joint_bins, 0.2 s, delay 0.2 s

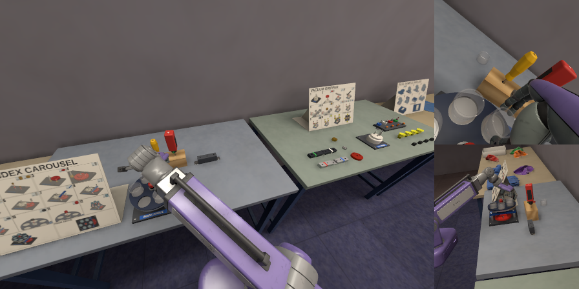R joints -50 108 22 -25 -81 42, 466 395 115, 0 0 -100, 99 11 0, 42, tips 15 16 122, 24 73 123, 6 73 123, -8 29 68, -17 31 60. Torso joints 507. Base. Camera 39 166 644, 74 -6 -67, -8 -100 0

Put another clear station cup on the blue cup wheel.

128 128 128 128 128 128 76 128 128 128 128 128 128 128 128 128 128 128 128 128 128 128 128 128 128 128
